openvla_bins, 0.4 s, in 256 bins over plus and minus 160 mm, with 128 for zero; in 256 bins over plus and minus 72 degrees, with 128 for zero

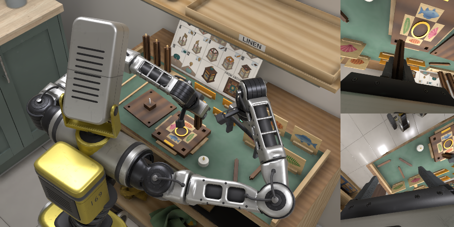R 216 82 1261, 0 69 73, -57 -59 56, 110. L 108 0 1525, 33 32 89, -75 -48 45, 22. Base. Camera 1235, 0 -69 -73

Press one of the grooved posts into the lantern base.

128 128 128 128 128 128 255 131 136 122 128 128 128 0 128 128 128
